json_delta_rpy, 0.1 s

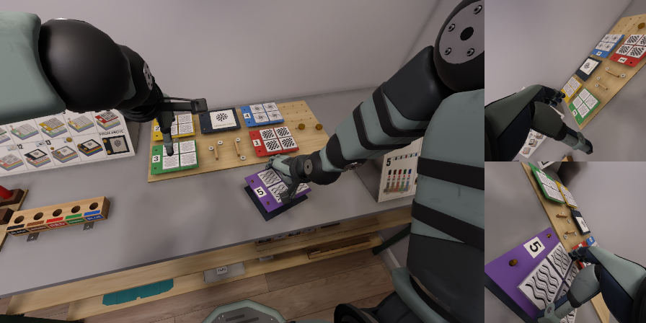R 445 -194 859, 3 -4 -100, 95 30 1, 81, tips 12 -20 98, 17 96 100, 4 98 101, -13 108 93. L 476 60 1069, 0 0 -100, -100 0 0, 81, tips 13 10 103, 18 -89 104, 3 -89 105, -11 -90 102. Base. Camera 129 -17 1374, 62 -13 -77, -21 -98 0

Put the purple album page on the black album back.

{"right": {"position": {"x": 0.5, "y": 0.1, "z": 3.1}, "rotation": {"roll": -1.6, "pitch": -0.6, "yaw": 0.0}}, "left": {"position": {"x": 0.0, "y": -0.3, "z": 0.0}}}
